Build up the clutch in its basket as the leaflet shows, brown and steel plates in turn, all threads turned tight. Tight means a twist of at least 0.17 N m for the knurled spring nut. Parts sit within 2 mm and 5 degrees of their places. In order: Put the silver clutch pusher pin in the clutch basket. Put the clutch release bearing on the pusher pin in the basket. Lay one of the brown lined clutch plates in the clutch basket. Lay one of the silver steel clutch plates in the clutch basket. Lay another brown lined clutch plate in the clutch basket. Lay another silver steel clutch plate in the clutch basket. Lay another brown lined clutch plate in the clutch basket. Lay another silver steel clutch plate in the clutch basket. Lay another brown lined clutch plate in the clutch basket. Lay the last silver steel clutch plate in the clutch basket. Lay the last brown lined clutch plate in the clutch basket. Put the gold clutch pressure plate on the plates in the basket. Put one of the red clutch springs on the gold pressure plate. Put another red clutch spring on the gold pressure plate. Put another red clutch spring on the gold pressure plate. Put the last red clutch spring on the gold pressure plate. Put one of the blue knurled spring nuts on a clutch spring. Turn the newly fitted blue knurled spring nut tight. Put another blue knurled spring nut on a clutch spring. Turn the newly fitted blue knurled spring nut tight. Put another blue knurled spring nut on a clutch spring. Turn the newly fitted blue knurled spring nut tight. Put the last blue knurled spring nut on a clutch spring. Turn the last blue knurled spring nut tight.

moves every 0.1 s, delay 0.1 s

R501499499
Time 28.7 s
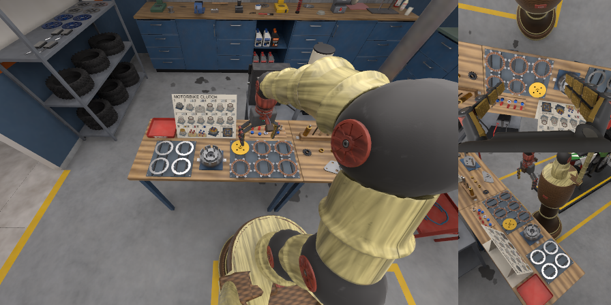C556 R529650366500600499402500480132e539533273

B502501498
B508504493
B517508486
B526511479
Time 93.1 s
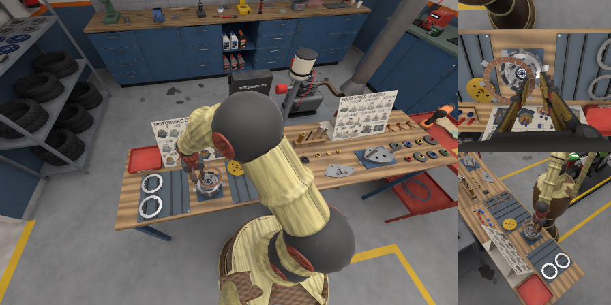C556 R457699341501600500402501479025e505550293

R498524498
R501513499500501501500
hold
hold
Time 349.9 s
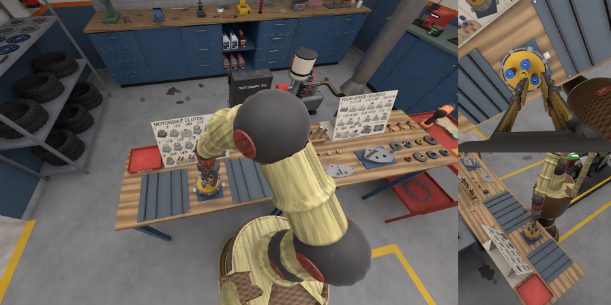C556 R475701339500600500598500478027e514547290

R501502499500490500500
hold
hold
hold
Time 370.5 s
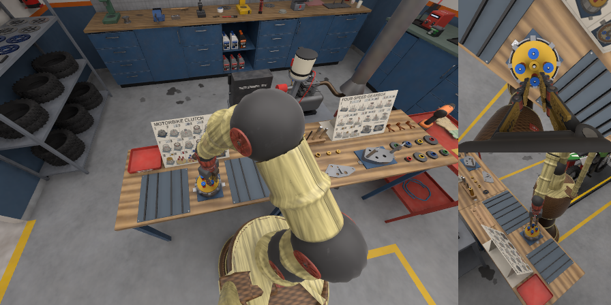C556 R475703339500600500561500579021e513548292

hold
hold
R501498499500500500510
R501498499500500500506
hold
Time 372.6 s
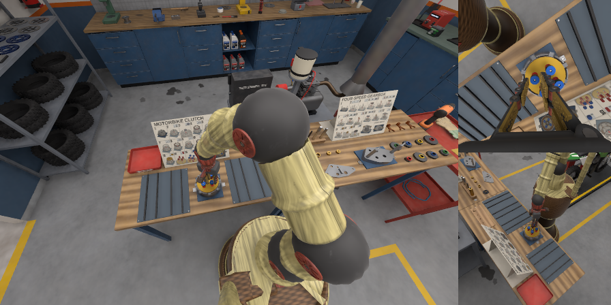C556 R475701339500600500402500522027e514547290

R501498499500437500500
R501499499500438500500
R502499500500438500500
R502499500500437500500
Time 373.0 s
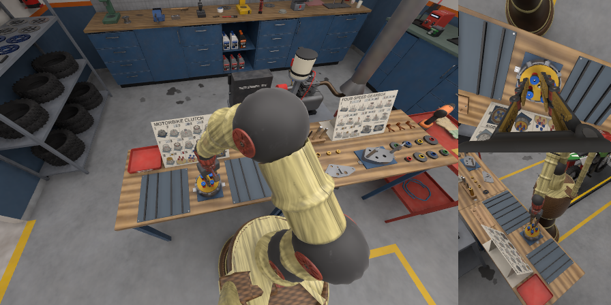C556 R475701339500600500422500438027e514547290

R501498499501437500500
R501498499501438500500
R501498499500438500500
R501498500500437500500
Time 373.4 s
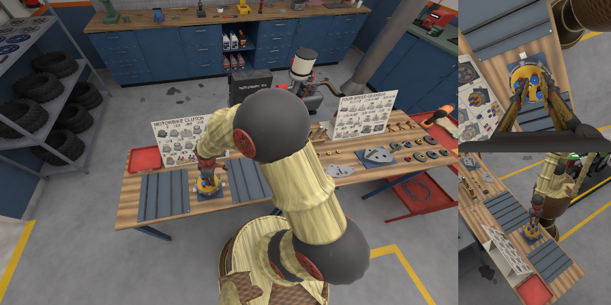C556 R476701339500600500500500400027e514547290

R500499499500437500500
R501499499500438500500
R501498499500438500500
R501498499501437500500
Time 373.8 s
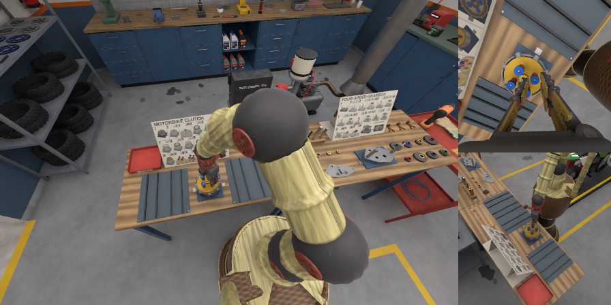C556 R475701339500600499578499437027e514547291

R501498498501437500500
R502501498500446500500
R501505499500460500500
R501506500500476500500
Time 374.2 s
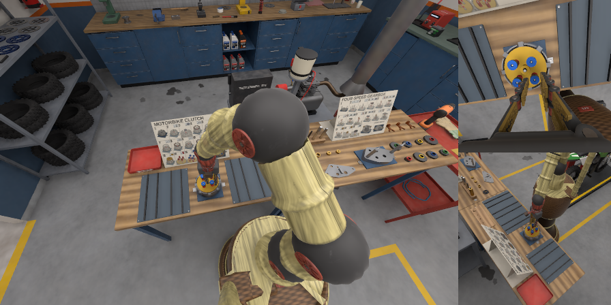C556 R475702339500600500599500513027e513547291

R501503500
hold
hold
hold
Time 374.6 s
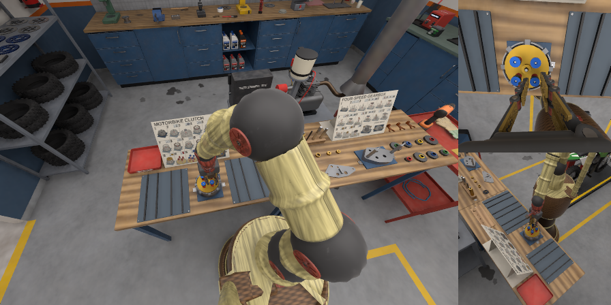C556 R475703339500600500596500528027e513548292

R501499499500500501485
R501499499
R501498499500500500500
R501498499
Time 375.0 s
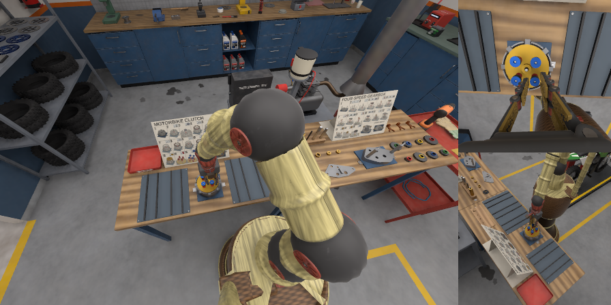C556 R475703339500600500596500527024e513548292

hold
hold
hold
hold
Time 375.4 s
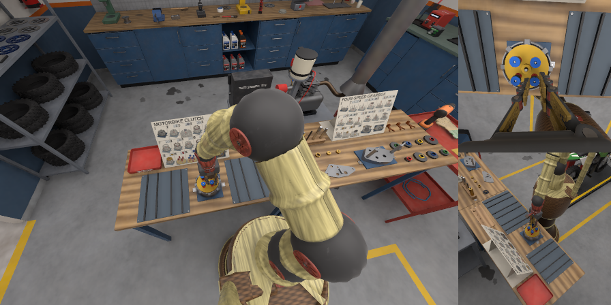C556 R475703339500600500596500527021e512548292

R501498499500512500500
R501498499500534501500
R501498499500552501500
R501498499500558501500
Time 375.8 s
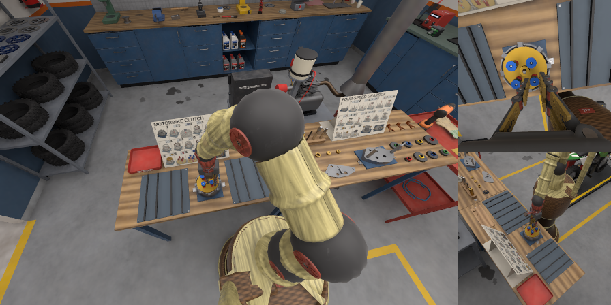C556 R475703339500600500600500497021e513548291

R501498499499558501500
R501498499499558501500
R501498499500559500500
R501498499500559500500
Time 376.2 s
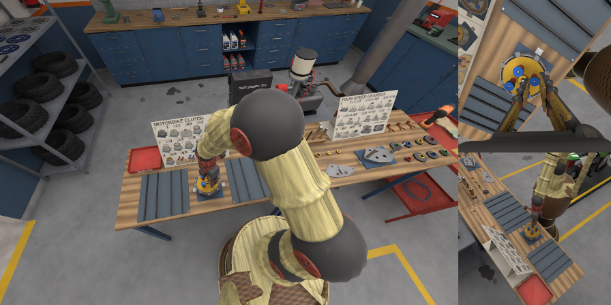C556 R475703339500600500565500424021e513548292

R501498499500559501500
R501498500500558501500
R501498500500558501500
R501498499500558501500
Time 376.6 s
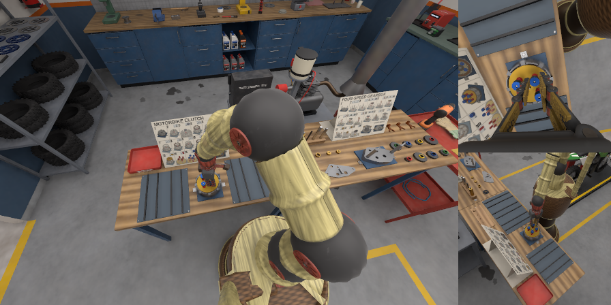C556 R475704339500600500487500401021e513548292

R501498499500559501500
R502498499499559501500
R502498499499559501500
R502498499500558501500
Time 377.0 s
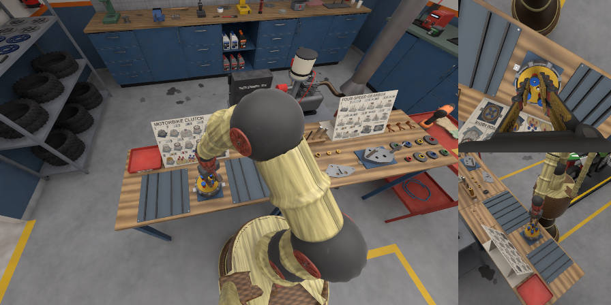C556 R476704339500600500418500443021e513548292

R502498499500558500500
R502498499500558500500
R502498499500559500500
R502498499500559501500
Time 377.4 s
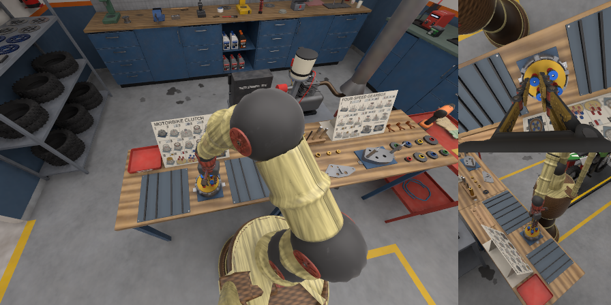C556 R476704339500600500402500522021e513548292

R502498499500559501500
R501498498500559501500
R501498498499560500500
R500498499499560500500
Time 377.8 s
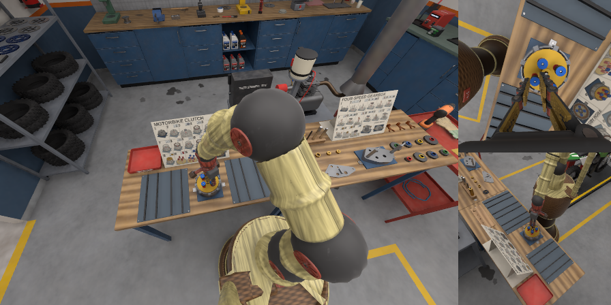C556 R475704339500600500451500587022e513548291

R501498499500559500500
R502499499500559500500
R502499499500552500500
R502499498500539500500
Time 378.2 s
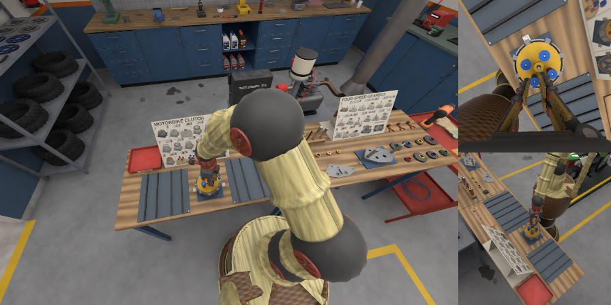C556 R476704339500600499531500595022e513548292

R501498499501524500500
R501498499500514500500
R501498499500508500500
hold
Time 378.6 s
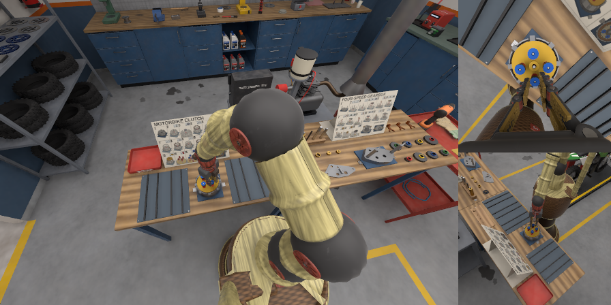C556 R475704339500600500558500581021e513548292

hold
hold
R502498499500500500510
R502498499500500500506
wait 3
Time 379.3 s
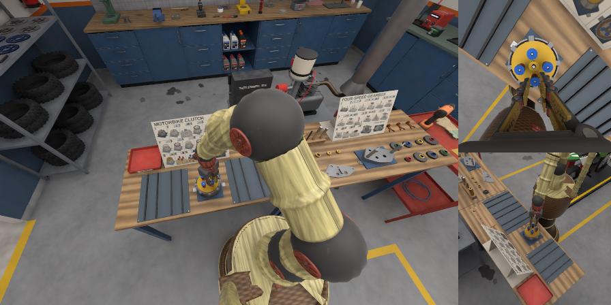C556 R475704339500600500560500580022e513548291

hold
hold
hold
R500491499
R499485499500498501500
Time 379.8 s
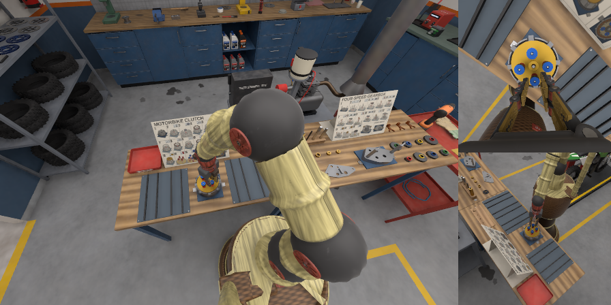C556 R475703339500600500560500580027e513548292

R496485499500483501500
R494491498500465500500
R493496498500454499500
R493498498500450500500
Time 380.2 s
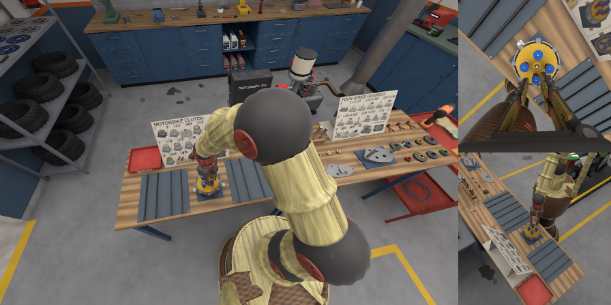C556 R473699339500600500539500592027e513546289

R494499498500449500500
R495498497500448500500
R495498497500448500500
R495498498500448500500
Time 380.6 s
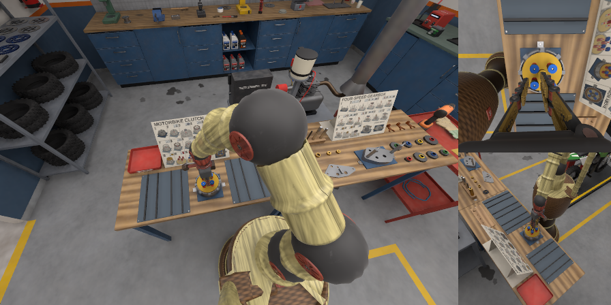C556 R471699338500600500468500595027e512546289

R495499498500448500500
R495499498500448500500
R494498498500448500500
R493499498500450500500
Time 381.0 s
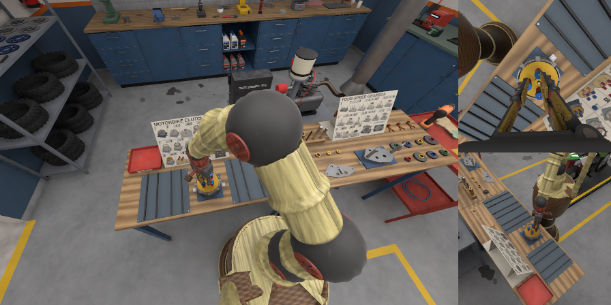C556 R468699337500600500412500548027e511547289

R493502498500459500500
R495506498500470501500
R498509498500483501500
R500510499
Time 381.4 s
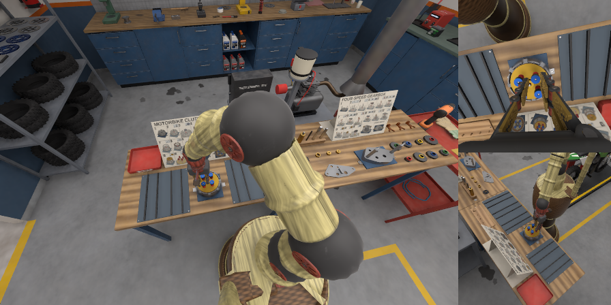C556 R465700337500600500400500491027e509548290

R501506499
hold
hold
R502498499500500500485
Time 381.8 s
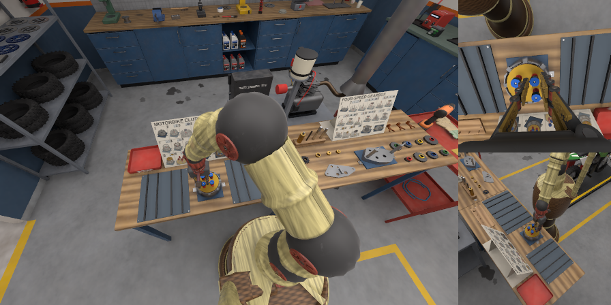C556 R465704337500600500401500485027e507549291

hold
hold
hold
hold
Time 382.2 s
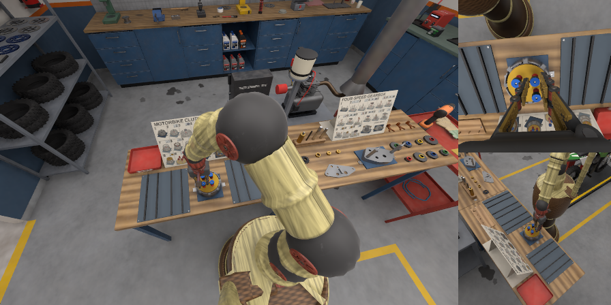C556 R465704337500600500401500485024e507549292

hold
hold
hold
R501498499500503500500
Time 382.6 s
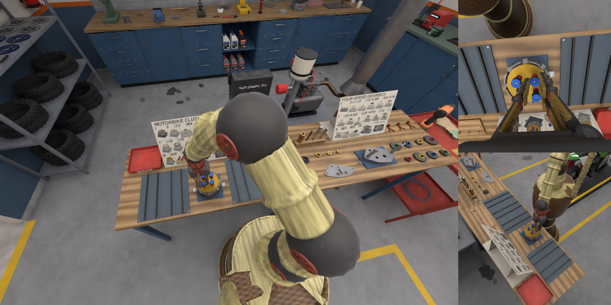C556 R465704337500600500401500485021e507549292

R501498499500520500500
R501498499500539500500
R501498500500550500500
R501498500500552500500
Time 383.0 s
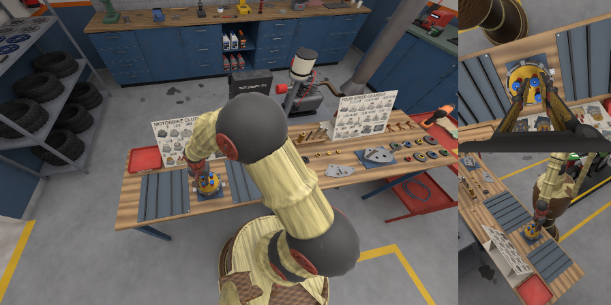C556 R465704337500600499401500511022e507549292

R501498499500552501500
R501498499501552500500
R501498499500552500500
R502498499500549500500
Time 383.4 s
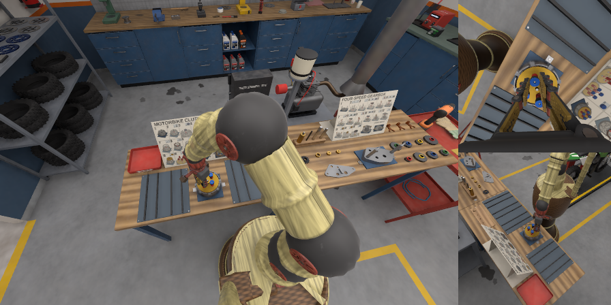C556 R464704337500600500433500575022e507549292

R502498499500540501500
R500498499500529500500
R501498499500518500500
R501498499500511500500
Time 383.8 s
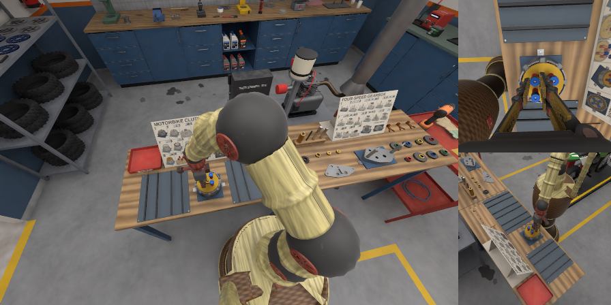C556 R464704337500600500484500599021e507549292

hold
hold
R502498499500501500500
hold
hold
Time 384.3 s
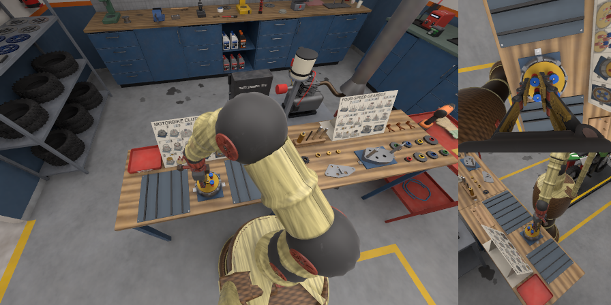C556 R464704337500600500493500600021e507549291

R502498499500500500510
R502498499500500500506
hold
hold
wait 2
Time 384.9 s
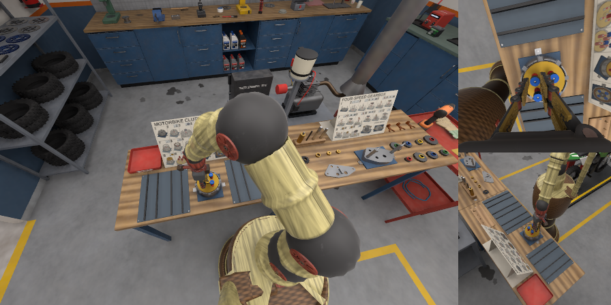C556 R465704337500600500493500600029e507549291

hold
hold
hold
hold
hold
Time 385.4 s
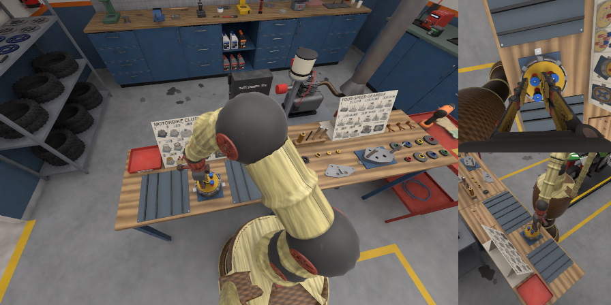C556 R465704337500600500493500600028e507549291

hold
R501491500
R500484501500497500500
R499484505501481500500
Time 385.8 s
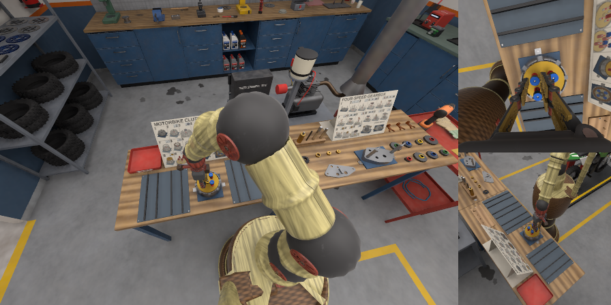C556 R465702337500600500493500600027e508549291

R499491509500464500500
R499497511500453500500
R499499511500450500500
R500499509500449500500
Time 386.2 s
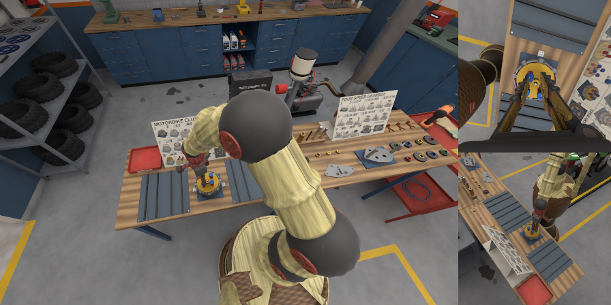C556 R463699341500600500445500583027e508548291

R500498509501449500500
R500498509501449500500
R500499509500451500500
R499503509500460500500
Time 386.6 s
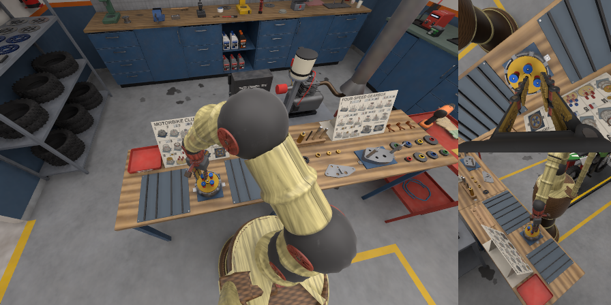C556 R463699345500600500403500525027e508549293

R499507509500471500500
R500509505501484500500
R501509501
hold
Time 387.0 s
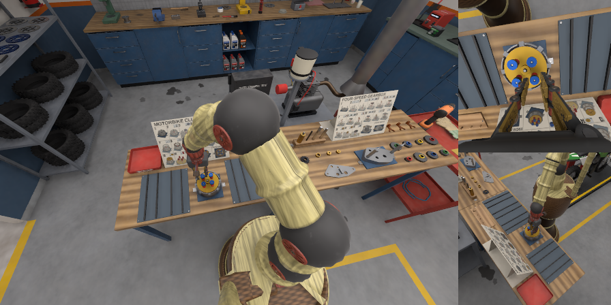C556 R462702348500600500401500490027e506552296

R502501498500500500500
hold
hold
hold
hold
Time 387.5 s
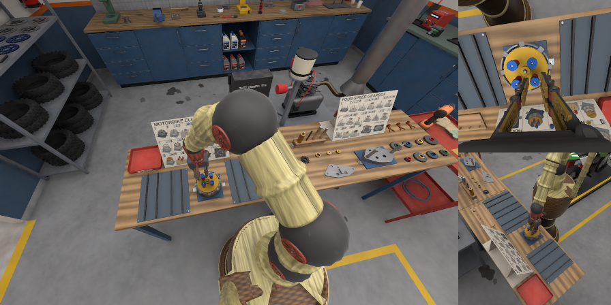C556 R462704348500600500401500490027e505552297

R501498499500500500485
hold
hold
hold
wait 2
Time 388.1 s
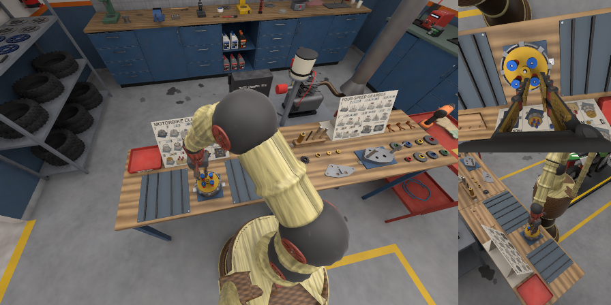C556 R462704348500600500401500490022e505552297

hold
hold
R501498499500511501500
R501498499500530501500
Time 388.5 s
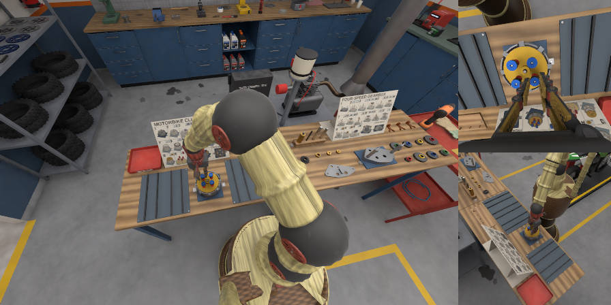C556 R462704348500600500401500490021e505552297

R501498499500545500500
R500498499500551500500
R500498499500551501500
R501498500500551501500
